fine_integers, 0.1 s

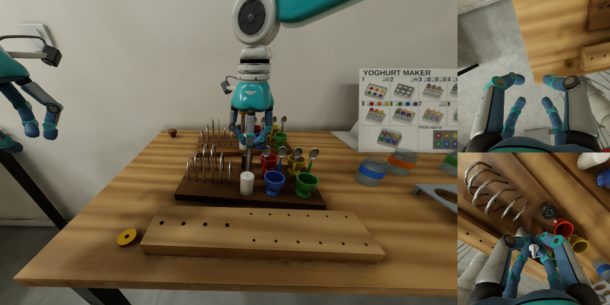R 494 -48 129, 0 -1 -100, -13 -99 1, 9, tips 0 -10 122, 11 0 122, 0 12 122, -12 0 122. L 384 311 189, 0 0 -100, 50 -87 0, 44, tips 0 28 123, 28 0 123, 0 -28 123, -29 0 123. Base. Head 0 30. Camera 167 0 287, 86 0 -50, 0 -100 0
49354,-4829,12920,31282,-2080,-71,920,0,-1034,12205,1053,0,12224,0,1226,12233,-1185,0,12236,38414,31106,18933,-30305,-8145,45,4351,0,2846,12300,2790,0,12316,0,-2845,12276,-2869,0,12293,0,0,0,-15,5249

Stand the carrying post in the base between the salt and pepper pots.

49241,-4827,12872,31311,-2014,-76,0,0,-636,12006,453,0,11924,0,724,12033,-585,0,11936,38417,31117,18965,-30307,-8147,38,4336,0,2920,12260,2781,0,12321,0,-2918,12293,-2879,0,12287,-1,3,-4,-20,5249
